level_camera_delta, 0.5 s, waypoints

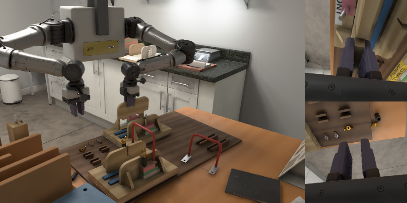R -294 449 1027, 0 100 0, -75 0 -66, 18. L -105 508 1290, -4 99 10, 66 10 -75, 11. Base. Camera 698, 1 36 93, 100 -3 0

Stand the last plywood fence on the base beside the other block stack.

R500500500500500500500 L500548499499500499489 B500500500
